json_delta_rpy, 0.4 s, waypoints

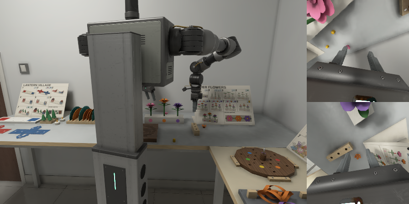R 487 -254 125, 0 0 -100, 100 -5 0, 47. L 592 107 153, 29 -17 -94, 50 87 0, 62. Base. Camera -741 -369 474, 92 32 -24, 32 -95 -1

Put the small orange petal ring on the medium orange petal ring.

{"right": {"position": {"x": -21.3, "y": -70.6, "z": -51.4}, "rotation": {"roll": 0.0, "pitch": 0.1, "yaw": -0.5}}, "left": {"position": {"x": 0.1, "y": 0.2, "z": 0.2}}, "base": {"forward": 0.1, "left": 0.0, "turn_left": 0.0}}
